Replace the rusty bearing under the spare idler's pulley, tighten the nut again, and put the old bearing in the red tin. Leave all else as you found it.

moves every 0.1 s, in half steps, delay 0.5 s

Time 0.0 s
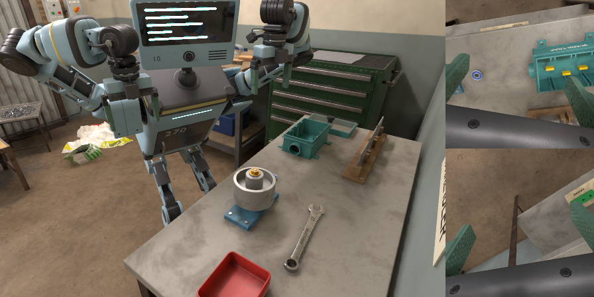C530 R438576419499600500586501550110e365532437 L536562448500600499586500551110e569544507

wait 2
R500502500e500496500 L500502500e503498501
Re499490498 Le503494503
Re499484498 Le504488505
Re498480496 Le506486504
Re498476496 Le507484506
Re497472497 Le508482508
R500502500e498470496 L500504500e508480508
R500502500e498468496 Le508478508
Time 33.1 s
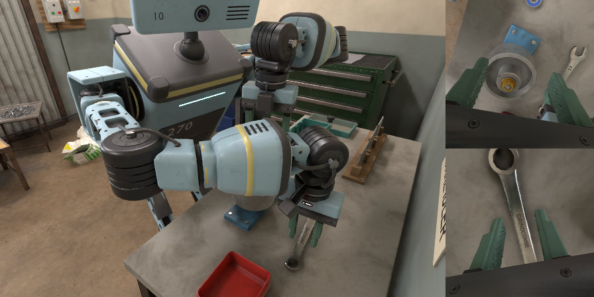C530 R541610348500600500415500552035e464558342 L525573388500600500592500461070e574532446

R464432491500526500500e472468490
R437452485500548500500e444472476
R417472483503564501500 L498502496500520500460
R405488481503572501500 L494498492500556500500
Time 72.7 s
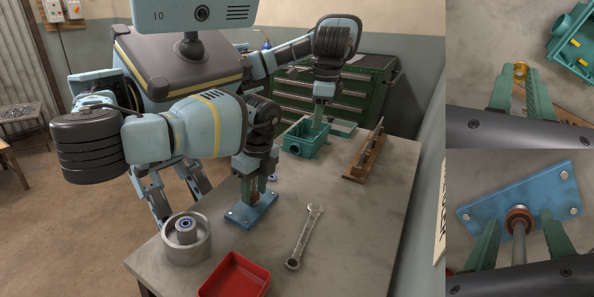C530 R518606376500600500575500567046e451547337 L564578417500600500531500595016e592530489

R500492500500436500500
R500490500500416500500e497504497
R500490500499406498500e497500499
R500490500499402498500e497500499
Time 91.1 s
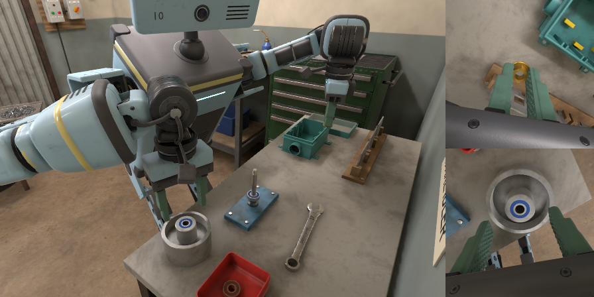C530 R480590346500600500414500449059e407554331 L574578421500600500531500595016e594532495

R500514500
hold
hold
hold
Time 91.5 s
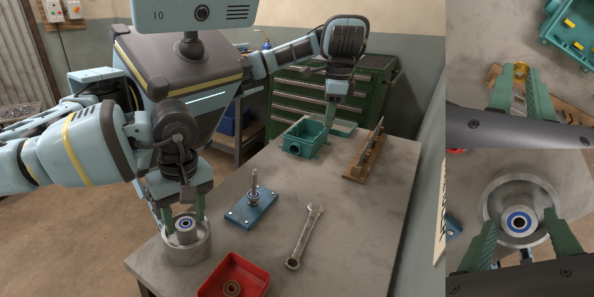C530 R480600346500600500414500449055e405557331 L574578421500600500531500595016e594532495

R500500500500500500460
R500500500500500500460
R500500500500500500460
R500500500500500500490
R500488500500500500490
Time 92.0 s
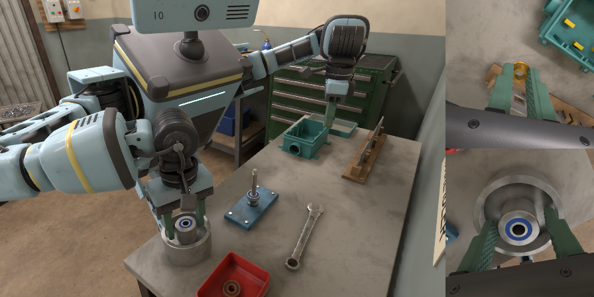C530 R480602346500600500414500449055e405558331 L574578421500600500531500595016e594532495

R500468500500500500490
R502440499
R502416499
R503404501
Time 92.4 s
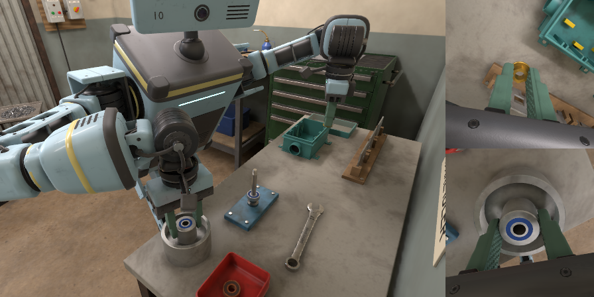C530 R480602346500600500414500449041e405558331 L574578421500600500531500595016e594532495

R506404504e520456502
R519412514e526444504
R536422528e544436507
R555442544e557428513
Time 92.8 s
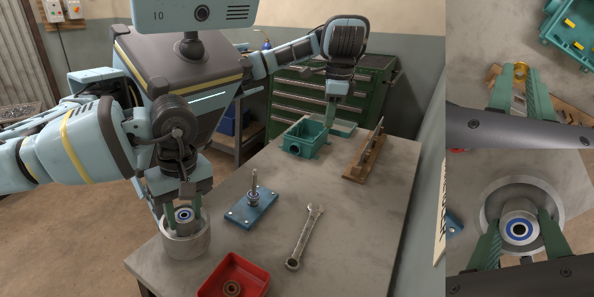C530 R480591346500600500414500449041e406554331 L574578421500600500531500595016e594532495

R574466556e573442513
R581484563e588462513
R584494566e594472517
R583496567e594478521
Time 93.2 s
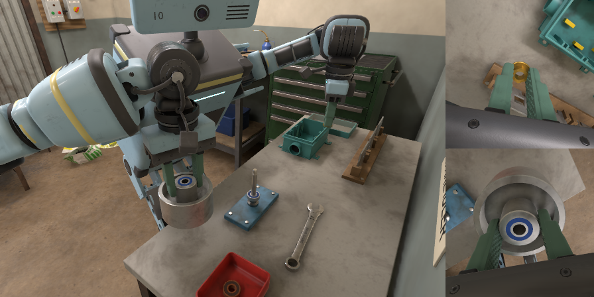C530 R483574348500600500414500449041e410546332 L574578421500600500531500595016e594532495

R582498565e592482526
R572496557e579486527
R550498542e558490523
R530496524e530494514
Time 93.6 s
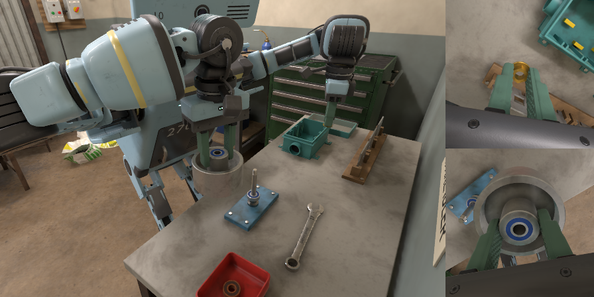C530 R501568363500600500414500449041e432533335 L574578421500600500531500595016e594532495

Re511496506
hold
hold
hold
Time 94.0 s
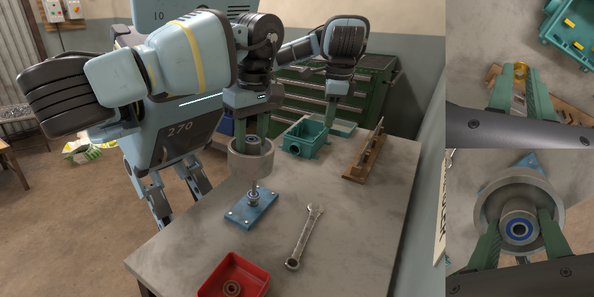C530 R515568374499600500414500449041e446530340 L574578421500600500531500595016e594532495

R499508503
R499520503
R498524501
R498524501
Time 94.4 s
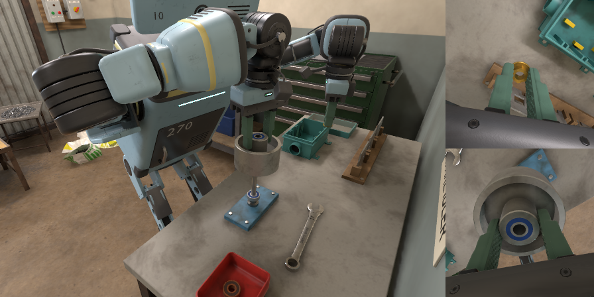C530 R517568376500600500414500449041e450530342 L574578421500600500531500595016e594532495

R500524500
R500526500
R498534501e498512494
R498544501e500518494
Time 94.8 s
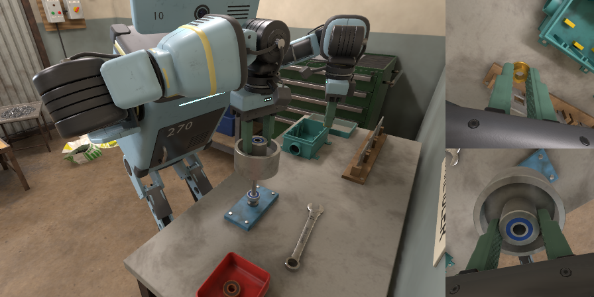C530 R517572376500600500414500449041e450532341 L574578421500600500531500595016e594532495

R499564503e503528492
R498574501e505534491
R500542500e500520494
R500520500e498510496
